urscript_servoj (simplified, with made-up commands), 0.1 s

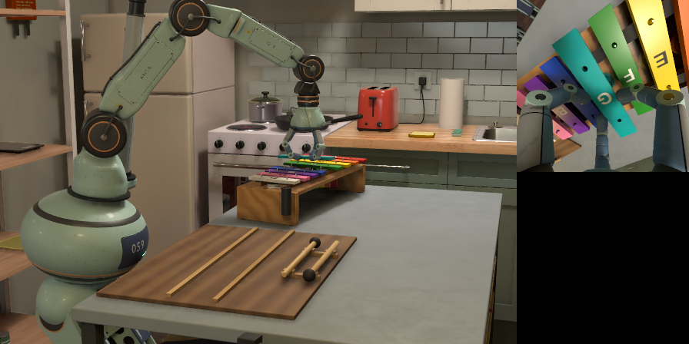R joints -29 24 89 -5 60 12, 458 247 128, 0 -1 -100, 95 32 0, 37, tips 0 -26 132, 25 14 133, -21 10 131. Torso joints 265. Base. Camera 987 -1745 483, -31 93 -19, 95 32 -1
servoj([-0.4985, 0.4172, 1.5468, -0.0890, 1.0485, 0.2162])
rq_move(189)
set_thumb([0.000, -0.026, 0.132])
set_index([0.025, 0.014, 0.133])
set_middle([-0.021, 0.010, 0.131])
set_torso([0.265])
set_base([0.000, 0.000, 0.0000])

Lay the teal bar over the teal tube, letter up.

servoj([-0.4872, 0.4161, 1.5532, -0.0666, 1.0382, 0.1895])
rq_move(216)
set_thumb([0.000, -0.025, 0.131])
set_index([0.018, 0.010, 0.129])
set_middle([-0.017, 0.010, 0.129])
set_base([0.000, 0.000, 0.0001])
